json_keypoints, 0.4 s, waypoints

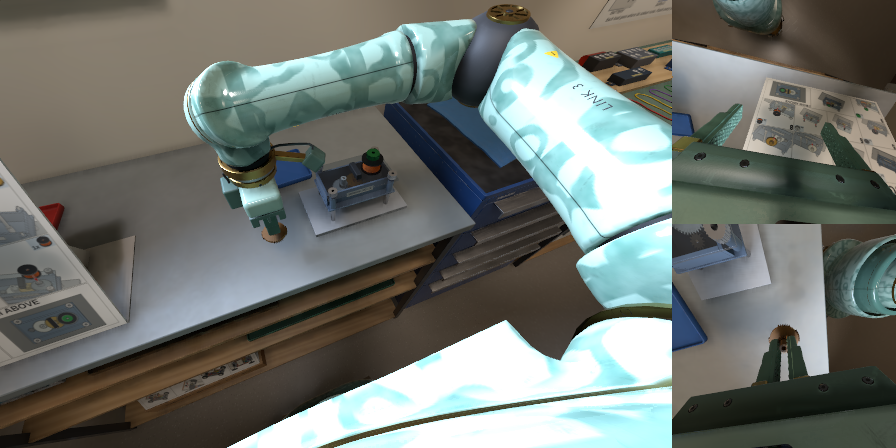R 442 -11 920, 0 0 -100, -100 -2 0, 11. L 402 337 1105, 0 -1 -100, 1 100 -1, 110. Base. Head -21 55. Camera 169 -26 1278, 53 -21 -82, -36 -93 0
{"right": {"points": [442.1, -11.7, 1040.2, 457.0, -11.0, 920.1, 426.2, -11.7, 920.3]}, "left": {"points": [402.0, 337.9, 1225.5, 402.6, 401.9, 1104.9, 401.5, 271.9, 1106.0]}, "base": [0.0, 0.0, 0.000], "head": [-0.367, 0.963]}

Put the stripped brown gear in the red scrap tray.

{"right": {"points": [441.6, -10.9, 1045.0, 454.6, -10.2, 925.0, 427.7, -10.8, 925.1]}, "left": {"points": [401.5, 337.6, 1230.9, 402.1, 401.6, 1110.3, 401.0, 271.6, 1111.4]}, "base": [0.1, 0.1, 0.000]}
